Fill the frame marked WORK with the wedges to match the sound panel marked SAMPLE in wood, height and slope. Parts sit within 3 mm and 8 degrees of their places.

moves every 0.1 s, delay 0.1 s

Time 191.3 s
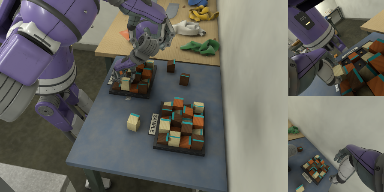C546 R505582375501600500600499506051t515514624i524580626m506580625r490540566e440570321 L480668437500600499598500482033t515477624i524430625m506430625r490456555e493608500

L500506500
L500506500
hold
hold
Lt502479495i499510498m499510497
L500500500t501491498i499504499m500504499
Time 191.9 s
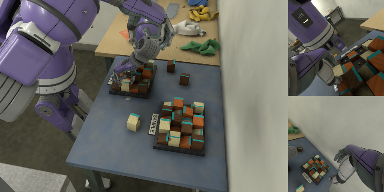C546 R505582375501600500600499506051t515514624i524580626m506580625r490540566e440570321 L480670437500600499598500482034t515478624i524429625m507429625r490456555e493609500

Lt500501500i500499500m500499500
L500499500t500501500i500499500
L500496500t500501500i500498500m500498500
L500493500t500502500i500498500m500498500
L500488500t500503500i500496500m500496500
L500484499i500497500m500498500
L501481495500497500500t500505500i500495500m500494500r500502504
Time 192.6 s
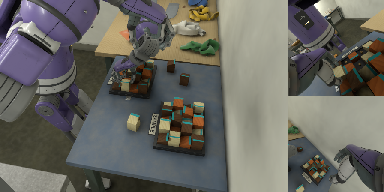C546 R505582375501600500600499506051t515514624i524580626m506580625r490540566e440570321 L480666437500600499598500482042t515482624i524425625m507425625r490456555e494607500

L502482488500491500500r500501505
L505488476500482500500r500501505
L507493463500472500500r500501505
L509497454500465501500i500499500r500501505
L510499449500461500500r500501504
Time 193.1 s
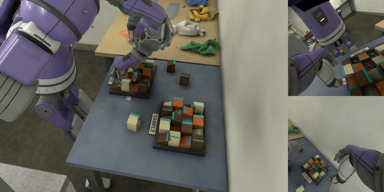C546 R505582375501600500600499506051t515514624i524580626m506580625r490540566e440570321 L482659425500600499599500513050t515486624i524421625m507420625r490459563e494606495

L510500446500459500500
L510501446500459500500r500501501
L510501446500459500500
L509500451499462500500
L508500458499468499500
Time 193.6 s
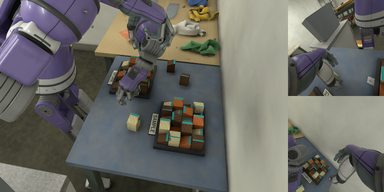C546 R505582375501600500600499506051t515514624i524580626m506580625r490540566e440570321 L488659397500600501565499576051t515486624i524420625m507420625r490460566e493607484

L506501469499477499500
L503506482499486499500
L501511493
L501513499499498500500
L501511500
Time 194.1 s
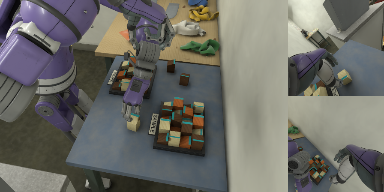C546 R505582375501600500600499506051t515514624i524580626m506580625r490540566e440570321 L490662386500600500540500592051t515486624i524420625m507420625r490460566e492608479

L500506500
hold
hold
hold
L500506500
L500511500t500498500i500502500m500503500
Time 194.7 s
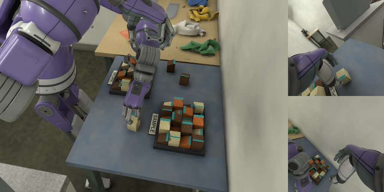C546 R505582375501600500600499506051t515514624i524580626m506580625r490540566e440570321 L491665386500600500539500592051t515486624i524420625m507420625r490460566e492609479

L500517500t500494500
L500518500t500498500e494513498
L500516500t500494500i500506500m500505500e494512499
L500510500t500496500i500510500m500505500e496507499
L500504500i500505500m500505500e499502500
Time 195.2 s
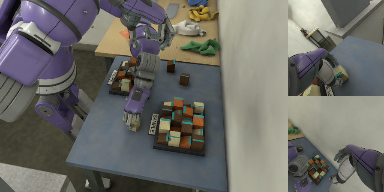C546 R505582375501600500600499506051t515514624i524580626m506580625r490540566e440570321 L491673386500600500539500592041t515481624i524425625m507425625r490460566e489614479

Lt500496500i500504500m500505500e500501500
Lt500494499m500503499
Lt502478495i499511498m499510497r500500498
L500499501t503465488i498518495m499516494r500500497
L499494505500499500500t504464486i498519494m499517493r500500497
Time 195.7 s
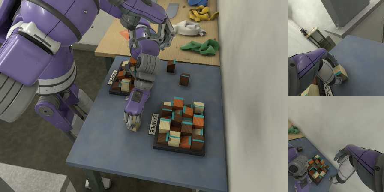C546 R505582375501600500600499506051t515514624i524580626m506580625r490540566e440570321 L491673386500600500539500592033t515478624i524430625m506429625r490460565e489614479

L497485512500498500500t503465487i497520494m499518493r500500497
L492468529500497500500t503468489i497519495m499517494r500500497
L487454546500496500500t503471491i498517496m500515495r500500497
L484455561500494500500t502475493i499514497m500513496r500500497
L481466567500493501500t502478494i499512497m500511497r500499497
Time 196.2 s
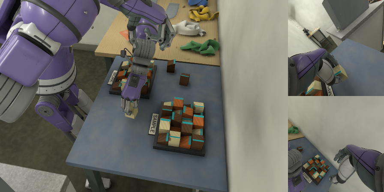C546 R505582375501600500600499506051t515514624i524580626m506580625r490540566e440570321 L486659400501600499534500594032t515477624i524430626m506430625r490460560e494607500

L480480571501493501500t501482495i499511497m499509497
L480493571501493501500t501485497i499509498m500508498r500499498
L481499569501494501500t501486497m500507498r500499499e471494570
L482500563501494501500t502483496m500508497e466491564
L486500550501495501500t502482496i499509498r500499499e469491550
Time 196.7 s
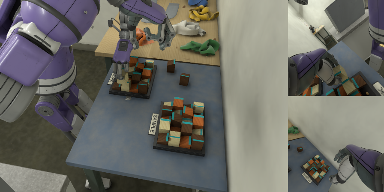C546 R505582375501600500600499506051t515514624i524580626m506580625r490540566e440570321 L476651437501600499522501598033t515479624i524430626m507430625r490458557e481602537

L491501531t502480495i499510497m499509497r500499499
L496503515501499501500t502479495i499511497
L499506506t502478494m499510497
L500516501t502477494i498512497m500510497
L500523500
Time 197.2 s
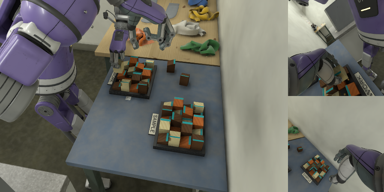C546 R505582375501600500600499506051t515514624i524580626m506580625r490540566e440570321 L472653449500600500518500598033t515478624i524430625m506430625r490457556e474603546

L499522500
L500515500
L500507500
hold
hold
